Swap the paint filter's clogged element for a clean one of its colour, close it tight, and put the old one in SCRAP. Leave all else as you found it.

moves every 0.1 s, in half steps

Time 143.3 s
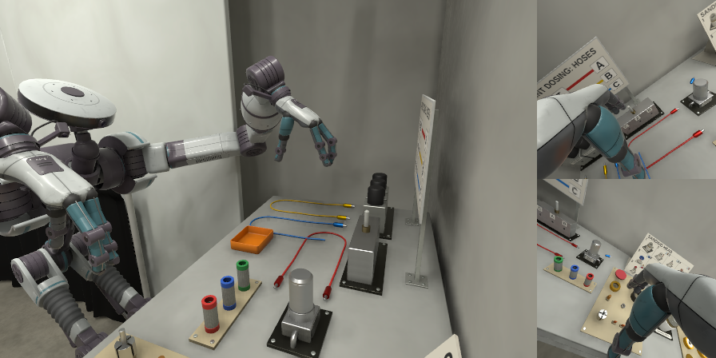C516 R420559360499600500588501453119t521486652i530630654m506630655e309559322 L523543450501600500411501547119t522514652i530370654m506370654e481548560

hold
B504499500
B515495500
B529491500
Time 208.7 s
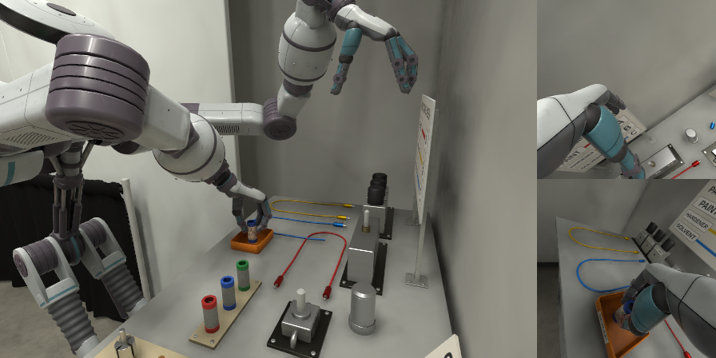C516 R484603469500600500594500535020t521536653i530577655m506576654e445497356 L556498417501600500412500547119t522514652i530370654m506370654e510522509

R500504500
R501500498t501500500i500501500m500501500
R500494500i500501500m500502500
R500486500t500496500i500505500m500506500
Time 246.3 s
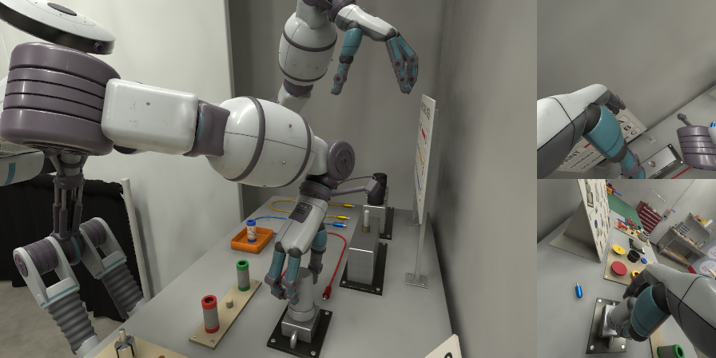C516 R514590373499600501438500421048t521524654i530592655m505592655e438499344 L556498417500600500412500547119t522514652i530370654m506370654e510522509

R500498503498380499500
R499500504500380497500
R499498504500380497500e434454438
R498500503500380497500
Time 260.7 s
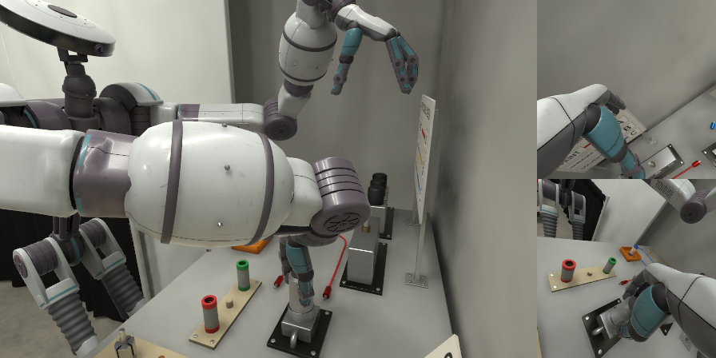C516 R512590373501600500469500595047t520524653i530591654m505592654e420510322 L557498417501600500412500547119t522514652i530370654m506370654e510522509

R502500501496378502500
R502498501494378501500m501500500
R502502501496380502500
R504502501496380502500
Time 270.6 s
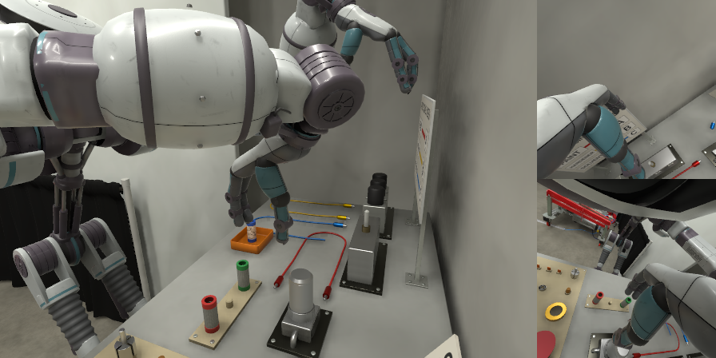C516 R496554368500600500431500572080t521508653i529608655m506609655e414494320 L556498417501600500412500547119t522514652i530370654m506370654e510522509

done
